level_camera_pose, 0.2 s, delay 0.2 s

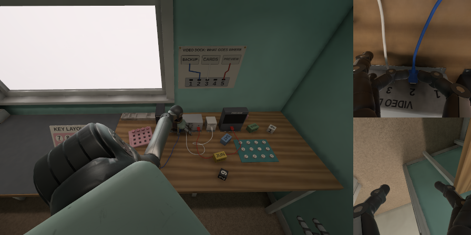R 461 655 10, 32 93 16, 16 -22 96, 85, tips 0 -52 145, 23 102 129, 0 50 147, -23 102 129. L 23 760 644, 11 97 21, -99 9 10, 12, tips 0 18 129, 23 -77 146, 0 -12 131, -23 -77 146. Base. Head 50 44. Camera 1554, 0 70 72, 100 0 0
R615664252532593516516478596085t500500500i500500500m500500500r500500500 L506690411511597521401509510012t500500500i500500500m500500500r500500500 B500500500 E500500

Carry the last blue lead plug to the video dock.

Ri500500501m500499500r500499501 L506690413511597521401509509000t500491495m500513493
